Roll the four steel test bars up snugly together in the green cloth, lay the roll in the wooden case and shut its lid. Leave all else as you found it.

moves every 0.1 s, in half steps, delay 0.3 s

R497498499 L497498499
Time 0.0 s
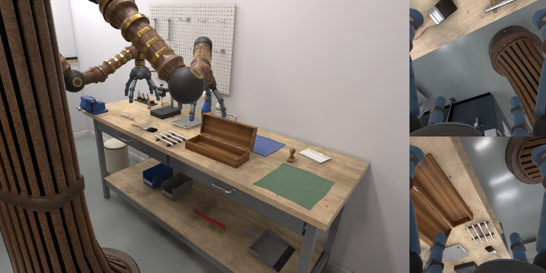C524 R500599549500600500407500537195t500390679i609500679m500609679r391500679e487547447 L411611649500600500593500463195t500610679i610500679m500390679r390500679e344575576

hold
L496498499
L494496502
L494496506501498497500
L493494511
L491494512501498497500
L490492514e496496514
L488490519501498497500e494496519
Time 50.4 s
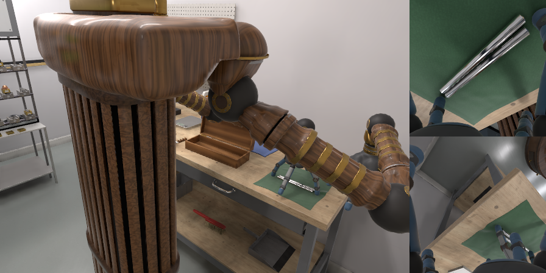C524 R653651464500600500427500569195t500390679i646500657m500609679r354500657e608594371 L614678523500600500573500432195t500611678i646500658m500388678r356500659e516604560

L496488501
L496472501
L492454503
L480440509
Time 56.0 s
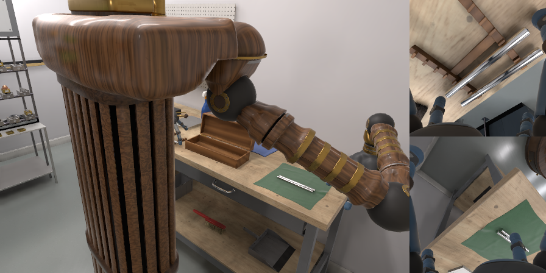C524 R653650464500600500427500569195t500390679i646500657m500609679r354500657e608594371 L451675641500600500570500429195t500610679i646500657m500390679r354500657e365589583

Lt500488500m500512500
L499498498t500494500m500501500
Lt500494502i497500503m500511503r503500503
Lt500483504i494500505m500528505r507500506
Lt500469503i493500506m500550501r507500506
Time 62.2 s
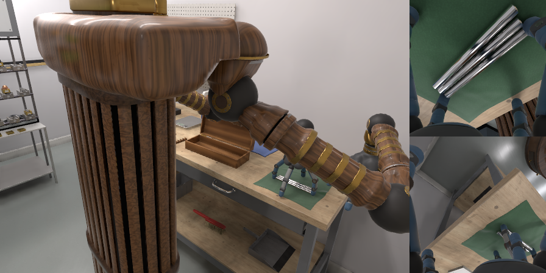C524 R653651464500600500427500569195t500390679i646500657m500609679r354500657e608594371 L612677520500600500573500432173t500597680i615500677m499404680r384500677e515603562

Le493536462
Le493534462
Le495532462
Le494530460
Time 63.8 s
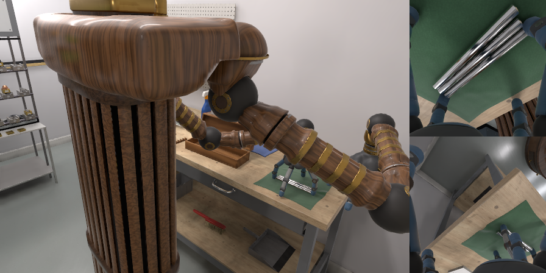C524 R653651464500600500427500569195t500390679i646500657m500609679r354500657e608594371 L612677521499600500573500432173t500597680i615500677m500404680r384500677e510627532

Le504504463
Le504502463
Le504502463
Le506500462
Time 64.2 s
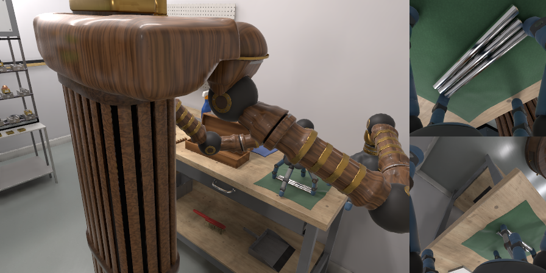C524 R653651464500600500427500569195t500390679i646500657m500609679r354500657e608594371 L612677521499600500573500432173t500597680i615500677m500404680r384500677e510629524

Le506498462
Le506496464
Le506496464
Le506494464
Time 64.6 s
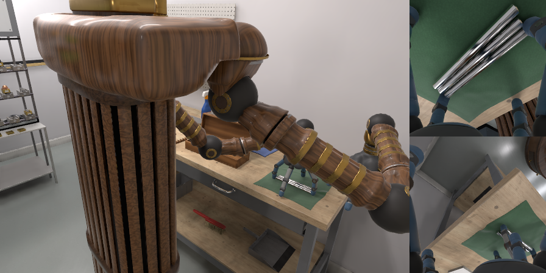C524 R653651464500600500427500569195t500390679i646500657m500609679r354500657e608594371 L612677521499600500573500432173t500597680i615500677m500404680r384500677e510631515

Le506492464
Le508492463
Le508490463
Le508488463
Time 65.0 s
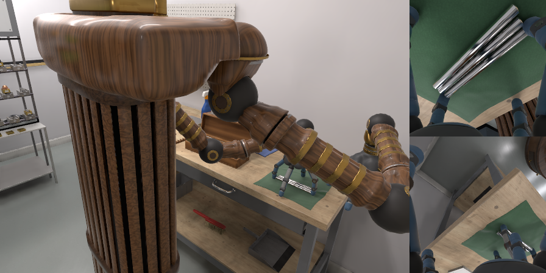C524 R653651464500600500427500569195t500390679i646500657m500609679r354500657e608594371 L612677521499600500573500432173t500597680i615500677m500404680r384500677e511630507

Le510486462
Le510486462
Le510486462
Lt500467501e511484464
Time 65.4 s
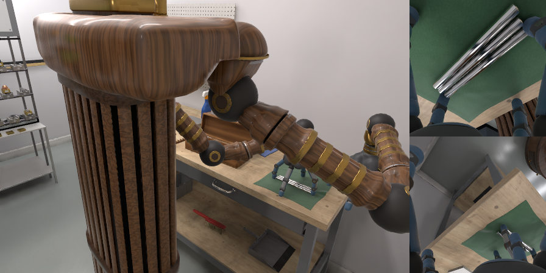C524 R653651464500600500427500569195t500390679i646500657m500609679r354500657e608594371 L612677521499600500573500432173t500597680i615500677m500404680r384500677e512629499

Lt500473502i505500498m500541501r495500498
L497500499t500492503i515500492m500515504r484500492e505490490
Lt500507500i525500485m500492500r478500487
Lt500509499m500486498r480500487
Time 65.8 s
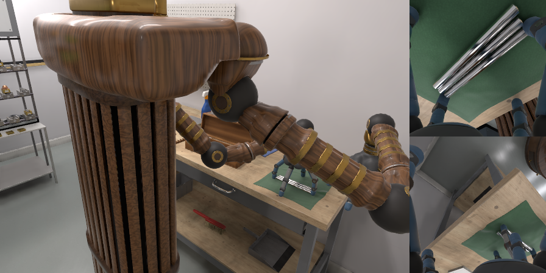C524 R653651464500600500427500569195t500390679i646500657m500609679r354500657e608594371 L612677521499600500573500432173t500597680i615500677m500404680r384500677e513627491

Lt500513498i514500490m500484497r485500489
Lt500512498i508500493m500483496r491500492
Lt500510498m500495499
Lt500506498m500501500r497500497
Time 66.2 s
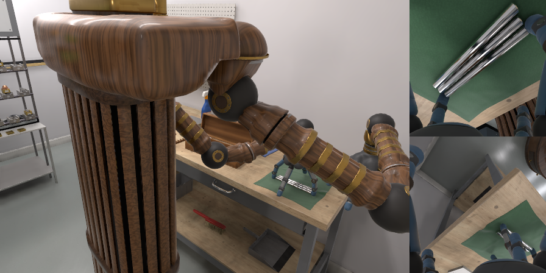C524 R653651464500600500427500569195t500390679i646500657m500609679r354500657e608594371 L611677520499600500573501432181t500602680i638500664m500401681r363500665e513626490

Lm500504501r497500497
L499494498t500499500m500504501r497500497
L498482501t500497501r497500497
L498466501t500496501r497500497
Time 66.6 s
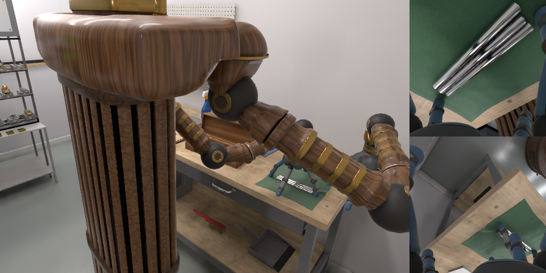C524 R653651464500600500427500569195t500390679i646500657m500609679r354500657e608594371 L611678521500600500573500432195t500614678i645500658m500387678r359500662e513626490

L489448504r497500497
L477434508
L465440515t500499500r493500494
L455454518e495504491
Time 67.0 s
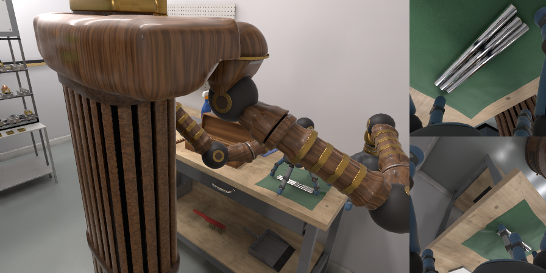C524 R653651464500600500427500569195t500390679i646500657m500609679r354500657e608594371 L612674520500600500573500432195t500612678i645500657m500390679r360500663e514625489

L452464521r493500493e499492460
L447464523r497500497e505474430
L433460526501502502500e507462417
L418456531e507460419
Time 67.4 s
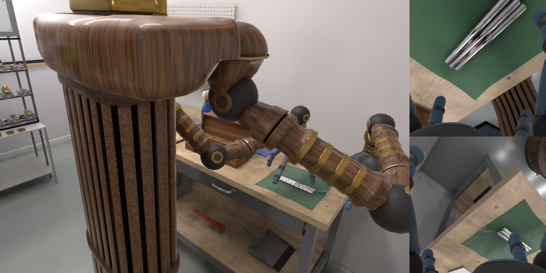C524 R653651464500600500427500569195t500390679i646500657m500609679r354500657e608594371 L605662523501600500573500432195t500610679i645500657m500390679r357500660e512627488

L407452537r496500496e510456426
L400448542e513450436
L396446543e519444445
L395446544r497500497e526434448
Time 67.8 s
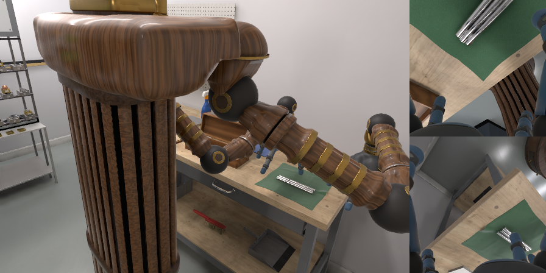C524 R653651464500600500427500569195t500390679i646500657m500609679r354500657e608594371 L591654530502600499573498431195t500610679i645500657m500391679r357500660e512621471

L396446543e536416451
L396444543r497500497e542400457
L397446545e548386468
L399448544501502504500r497500497e550378480
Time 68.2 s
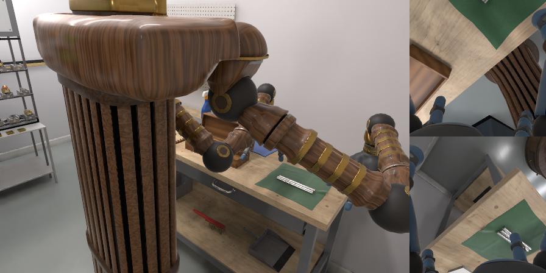C524 R653651464500600500427500569195t500390679i646500657m500609679r354500657e608594371 L569642539502600499573498431195t500610679i645500657m500391679r357500660e515610458

L400454546e551372495
L399462551e548392515
L399474557r497500497e546412533
L397486564e544440552
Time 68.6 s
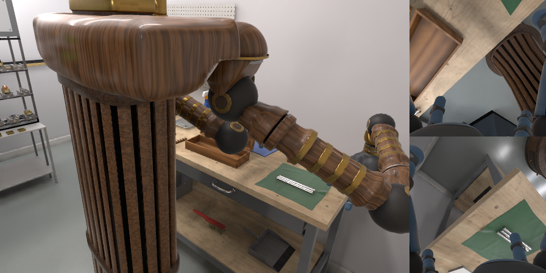C524 R653651464500600500427500569195t500390679i646500657m500609679r354500657e608594371 L547631548502600499572498431195t500610679i645500657m500391679r358500661e525586451

L394494567501500504500r497500497e540480577
L393498570r497500497e537506591
L396506573r497500497e534516601
L401516573r497500497e529520606
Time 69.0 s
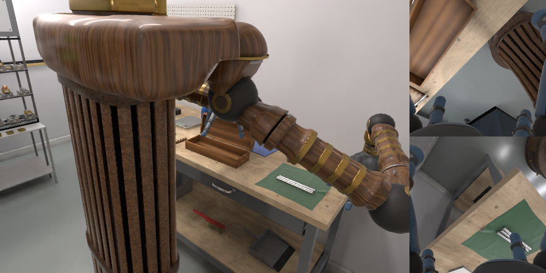C524 R653651464500600500427500569195t500390679i646500657m500609679r354500657e608594371 L526625560502600499572498430195t500610679i646500657m500391679r360500663e536566459

L406526576501500502500r497500497
L413538578r496500496
L417546578
L417548576503500501500r494500495
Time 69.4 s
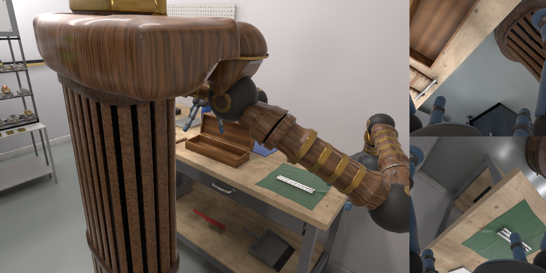C524 R653651464500600500427500569195t500390679i646500657m500609679r354500657e608594371 L503627576501600499572499430195t500610679i645500657m500391679r362500664e544568482

L417548576e486536611
L417550578503502501500
L418550580r495500496
L417550578r495500496
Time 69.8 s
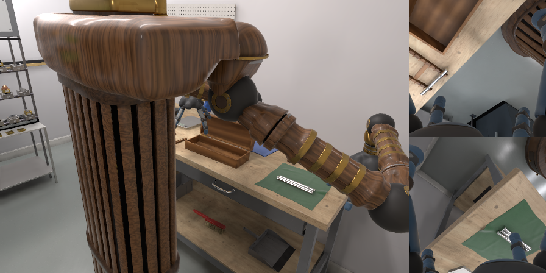C524 R653651464500600500427500569195t500390679i646500657m500609679r354500657e608594371 L485636593500600499571499430195t500610679i646500657m500391679r363500665e544576510

L419550577r495500496
L419550577r496500496e454528597
L421548577r497500497
L426544573
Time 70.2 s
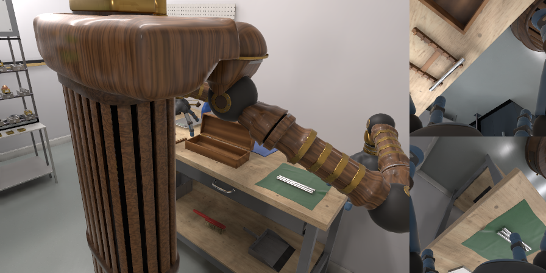C524 R653651464500600500427500569195t500390679i646500657m500609679r354500657e608594371 L467648610500600499571499429195t500610679i646500657m500391679r358500662e537584536

L439538560
L456526543
L475514524
L491504510502502499500
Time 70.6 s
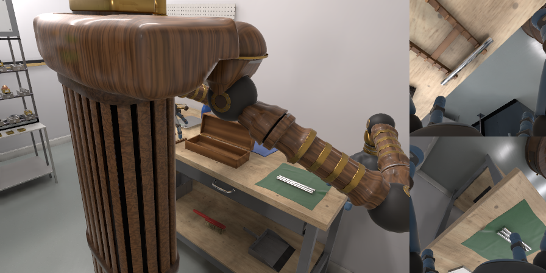C524 R653651464500600500427500569195t500390679i646500657m500609679r354500657e608594371 L450658627500600499571499429195t500610679i646500657m500391679r355500658e526591557

hold
hold
hold
hold
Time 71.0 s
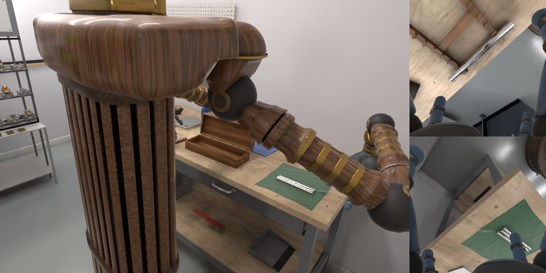C524 R653651464500600500427500569195t500390679i646500657m500609679r354500657e608594371 L444662633500600499570499429195t500610679i645500657m500391679r354500658e520593564

hold
L494502502
hold
hold
hold
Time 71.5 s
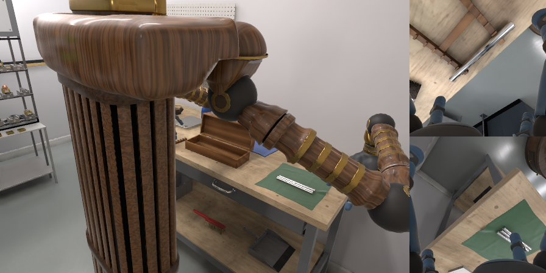C524 R653651464500600500427500569195t500390679i646500657m500609679r354500657e608594371 L444662633500600500570500429195t500610679i645500657m500391679r354500658e520593564

L496522501e499504498
L497546503e496514495
L497550503e493522492
L496542501e495518491
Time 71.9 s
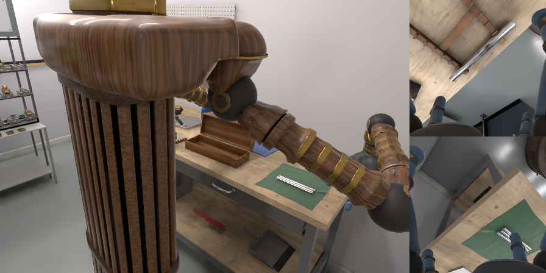C524 R653651464500600500427500569195t500390679i646500657m500609679r354500657e608594371 L444662633500600500570500429195t500610679i646500657m500391679r354500658e520593564

L496530499
L497518499
L497508499
hold
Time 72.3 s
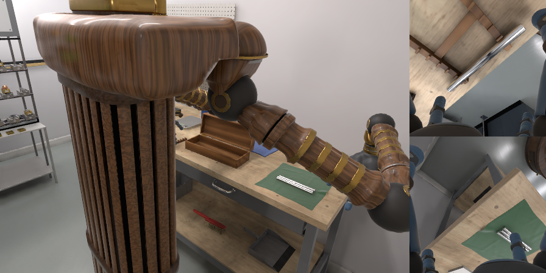C524 R653651464500600500427500569195t500390679i646500657m500609679r354500657e608594371 L444672634500600499570500429195t500610679i646500657m500391679r354500658e518597563

hold
Lt500494500m500505500
Lt500488500m500511500
Lt500488500m500511500
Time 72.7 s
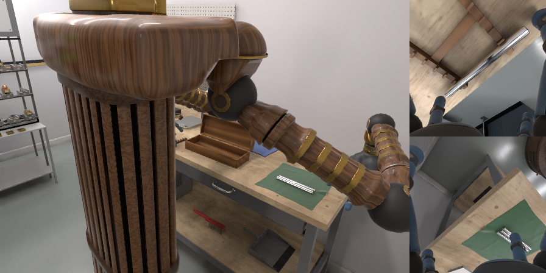C524 R653651464500600500427500569195t500390679i646500657m500609679r354500657e608594371 L444675634500600500570500429195t500610679i646500657m500391679r354500658e518598563

Lt500499501i500500501m500503501
Lt500491503i497500503m500516504r505500504
Lt500477504i493500506m500536504r508500506
Lt500465501i492500506m500552499r508500506
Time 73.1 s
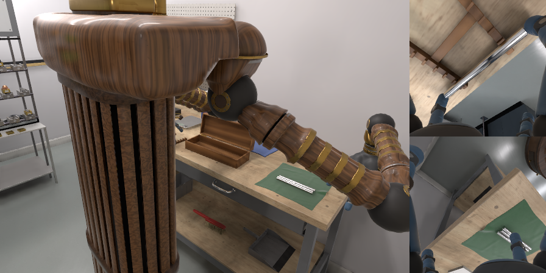C524 R653651464500600500427500569195t500390679i646500657m500609679r354500657e608594371 L444675634500600500570500429178t500599679i646500657m500401679r354500658e518598563

L498502501i492500506r508500506
Lt500466500i492500506m500551498r508500506e499508496
Li492500505r508500505e494524489
Lt500467501i492500505m500549499r508500505e488534485
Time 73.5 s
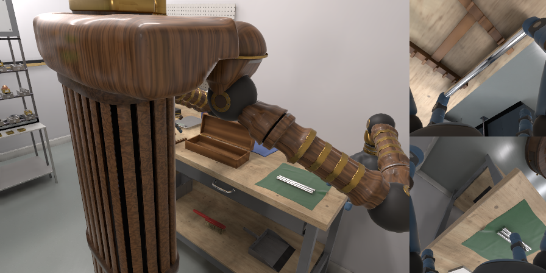C524 R653651464500600500427500569195t500390679i646500657m500609679r354500657e608594371 L444675634500600500570500429173t500597680i639500663m500404681r362500663e518598563

Lt500470501i492500505m500546499r508500505e486534484
L496498499t500473501i492500505m500541500r508500504e486530486
L497474499t500474502i491500505m500539501r508500504e504496499
L502442495t500476502i491500504m500536501r507500504e518468509
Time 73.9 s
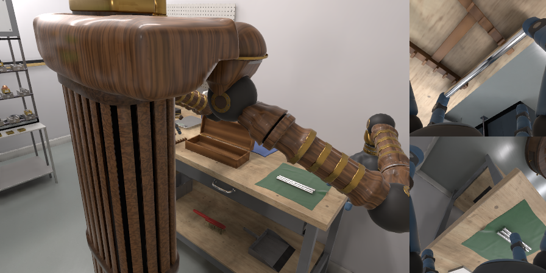C524 R653651464500600500427500569195t500390679i646500657m500609679r354500657e608594371 L444675634500600500570500429173t500597680i629500670m500404681r372500670e517602561

L517424481t500477502i493500503m500534501r505500503e530464494
L532428463i496500502r505500503e538472470
L554436443t500471502m500541501r503500501e550474442
L569444427500498500500t500465501m500548499e556474419
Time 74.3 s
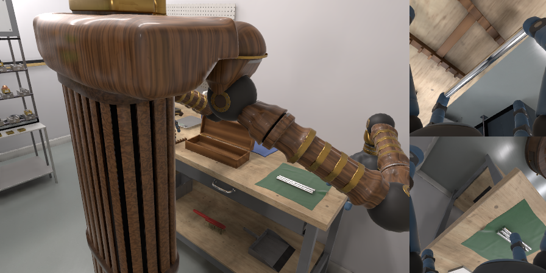C524 R653651464500600500427500569195t500390679i646500657m500609679r354500657e608594371 L444667633500600500570500429173t500597680i618500675m500404681r381500675e517603560

L576446420t500465501m500549498e557474403
L577448418e551472399
L577448418t500465501m500550498e546468397
L578448419m500549499e539466395
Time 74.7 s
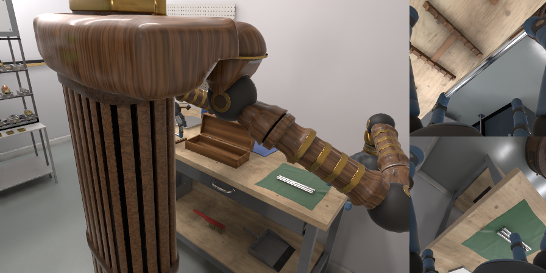C524 R653651464500600500427500569195t500390679i646500657m500609679r354500657e608594371 L458653620500600501571501429173t500597679i616500677m500405680r385500677e527597548

L578448419t500467501m500547499e533464391
L577448418e528462386
L579448417496498499500e520460383
L577448418m501546500e512462379
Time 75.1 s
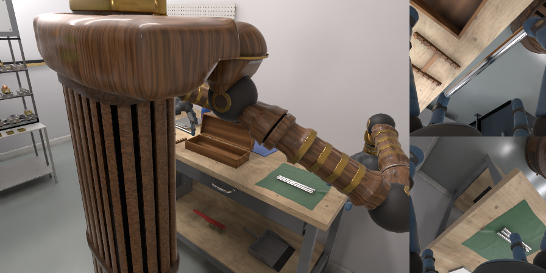C524 R653651464500600500427500569195t500390679i646500657m500609679r354500657e608594371 L475642602500600502571501429173t500597680i616500677m500405680r385500677e538590524

L578452419e503462378
L582458420e493466379
L589470422t500468502m499545500e482472377
L594484424e473478382
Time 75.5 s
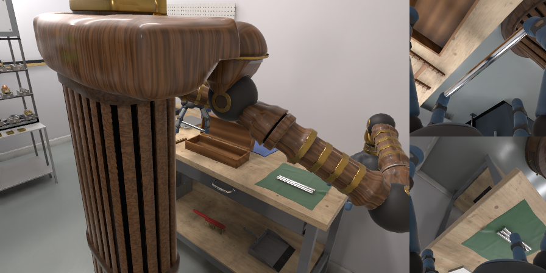C524 R653651464500600500427500569195t500390679i646500657m500609679r354500657e608594371 L493631584500600501572501430173t500597680i616500677m500405680r385500677e542583498

L597492427e468482391
L598498429e463488403
L599504431499498498500e461488414
L598512436
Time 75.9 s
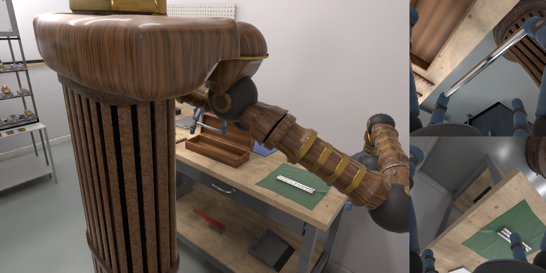C524 R653651464500600500427500569195t500390679i646500657m500609679r354500657e608594371 L514625566500600500572501430173t500597680i616500677m500405680r385500677e538577471

L596524443
L595536449
L596546453e479504469
L598552453e484504478
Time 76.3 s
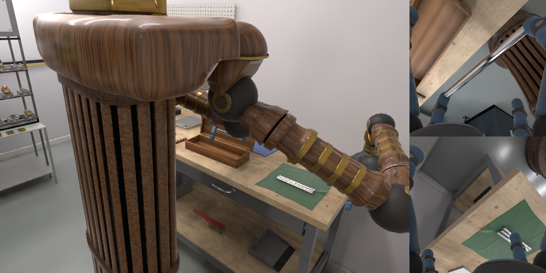C524 R653651464500600500427500569195t500390679i646500657m500609679r354500657e608594371 L536627552499600500573501431173t500597680i616500677m500405680r385500677e529575451

L598552453499500498500e490506489
L598552454e494508496
L598552454e496512499
L598552454e501514508
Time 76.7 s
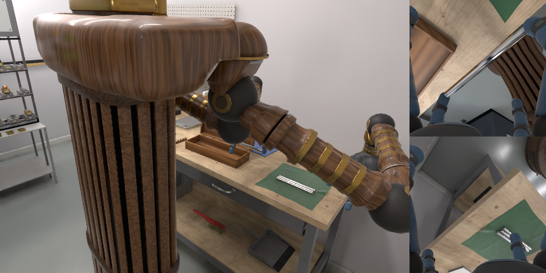C524 R653651464500600500427500569195t500390679i646500657m500609679r354500657e608594371 L558638541499600500573501431173t500597680i616500677m500405680r385500677e524576444

L598552454m501545500e507508514
L598552454e509522525
L597552457
L593554458501498496500
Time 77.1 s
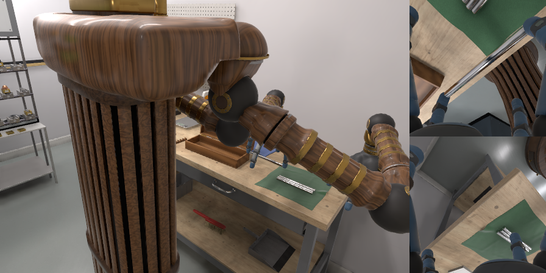C524 R653651464500600500427500569195t500390679i646500657m500609679r354500657e608594371 L581650530498600500573502432173t500597680i616500677m500405680r385500677e523579444

L576554464
L553556475
L529554486
L508550497
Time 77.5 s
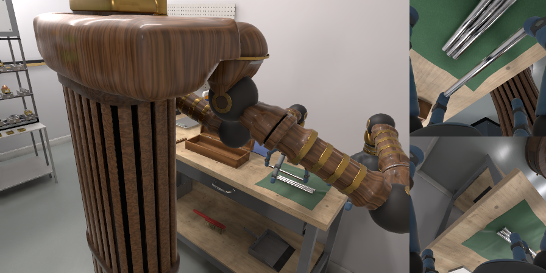C524 R653651464500600500427500569195t500390679i646500657m500609679r354500657e608594371 L603663520498600501574502432173t500597680i616500677m501405680r385500677e526583449

L499538503e503514514
L497526503
L499512503
L498506505
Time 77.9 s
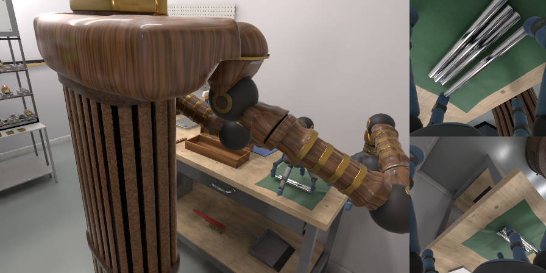C524 R653651464500600500427500569195t500390679i646500657m500609679r354500657e608594371 L608675517499600501574501432173t500597680i616500677m501405680r385500677e526588454

Lt500467501m499547499
hold
hold
hold
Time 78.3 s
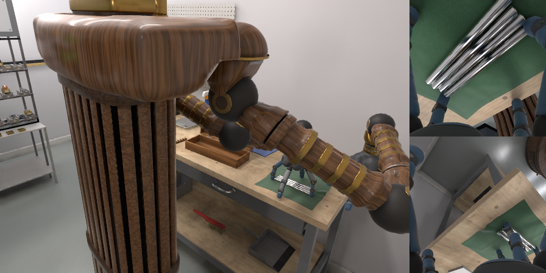C524 R653651464500600500427500569195t500390679i646500657m500609679r354500657e608594371 L609677518500600500573501432173t500597680i616500677m500405680r385500677e527589455

L498498501
hold
L496498501
hold
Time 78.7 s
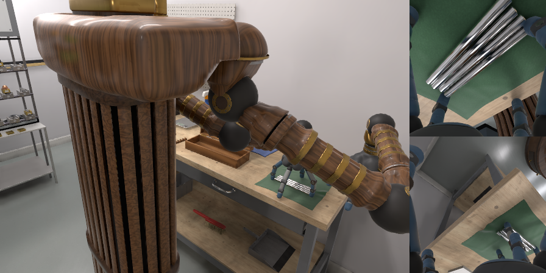C524 R653651464500600500427500569195t500390679i646500657m500609679r354500657e608594371 L609677518500600501573501432173t500597680i616500677m500405680r385500677e527589455

L497496499
hold
hold
hold
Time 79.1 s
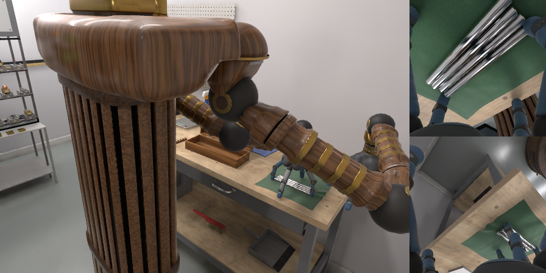C524 R653651464500600500427500569195t500390679i646500657m500609679r354500657e608594371 L609677518500600500573501432173t500597680i616500677m500405680r385500677e527589455

L496498501t500468501m500546499
L496500501t500478503i508500496m500532503r492500497
L494502502t500498502i520500489m500506503r484500491
Lt500510500i522500487m500488499r478500487
Lt500513499i516500489m501485498
Lt500512497i513500490m501483496r487500491
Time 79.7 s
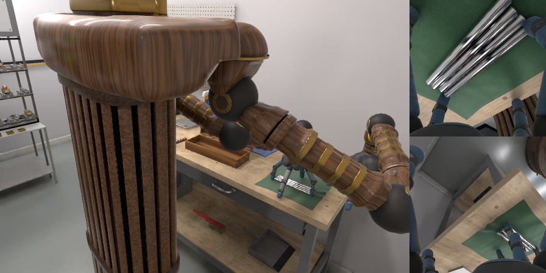C524 R653651464500600500427500569195t500390679i646500657m500609679r354500657e608594371 L609677518500600500573501432173t500597680i617500676m500405680r383500676e527589455

Lt500509498m501488497r491500492
Lt500506498m500497499
Lm500503501r496500497
hold
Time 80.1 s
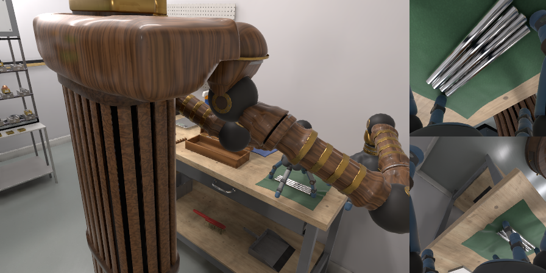C524 R653651464500600500427500569195t500390679i646500657m500609679r354500657e608594371 L609678518500600500573500432195t500608679i641500662m500391679r361500663e527589455

L498496501t500499500
L499484503t500497501m499503501
L501472504t500496501m500502500
L506460511m500501500
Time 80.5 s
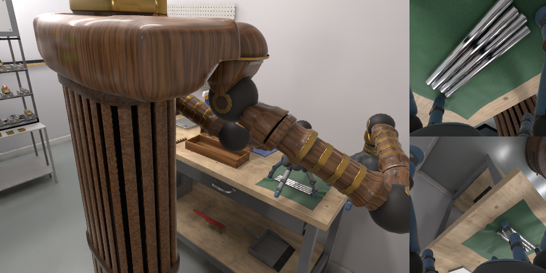C524 R653651464500600500427500569195t500390679i646500657m500609679r354500657e608594371 L609678518500600500573500432195t500614678i646500658m500388679r353500657e526589455

L510454518m500499500
L512462517
L511476513
L505488509
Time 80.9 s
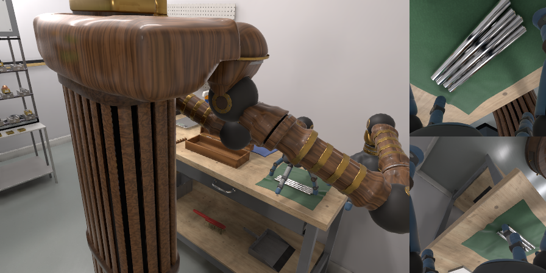C524 R653651464500600500427500569195t500390679i646500657m500609679r354500657e608594371 L610673519500600501573500432195t500610679i646500658m500391679r354500658e528587455

hold
hold
hold
hold
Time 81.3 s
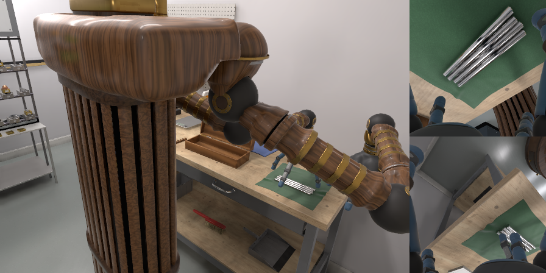C524 R653651464500600500427500569195t500390679i646500657m500609679r354500657e608594371 L613667522500600500573500432195t500610679i646500658m500390679r354500658e530584458

hold
L496496499
hold
L497498499
hold
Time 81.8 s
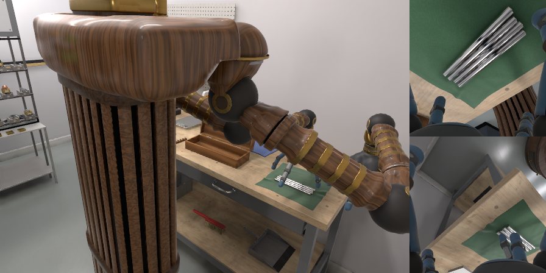C524 R653651464500600500427500569195t500390679i646500657m500609679r354500657e608594371 L613667522500600500573500432195t500610679i646500658m500390679r354500658e530584458

hold
hold
Le500518513
Le492544520
Le488556526
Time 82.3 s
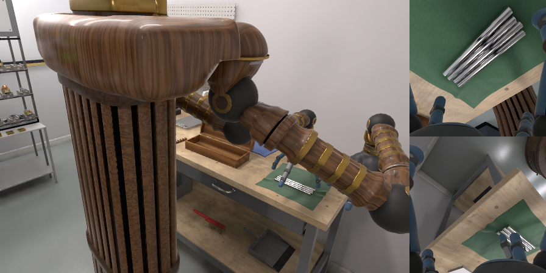C524 R653651464500600500427500569195t500390679i646500657m500609679r354500657e608594371 L613667522500600500573500432195t500610679i646500658m500390679r354500658e530584458

Le487556528
Le488552532
Le489550534
L496498501e489546536
